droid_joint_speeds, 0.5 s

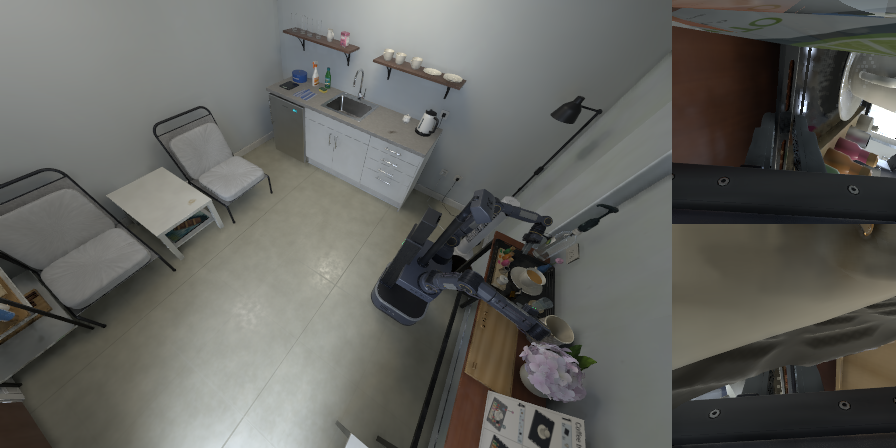R joints 3 11 -7 76 33 97 -7, 438 -198 1050, 0 78 -62, -1 -62 -78, 16. L joints -7 13 -23 75 36 100 -11, 438 213 1049, 1 -79 -62, 1 -62 79, 16. Torso joints 334. Base. Camera -259 -1094 2167, -27 55 -79, 83 54 9

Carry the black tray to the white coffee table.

[-0.01, 0.00, 0.01, -0.04, 0.00, 0.03, 0.03, 0.91, -0.01, 0.00, 0.01, -0.04, 0.00, 0.03, 0.04, 0.91, 0.000, 0.000, 0.000, 0.000]
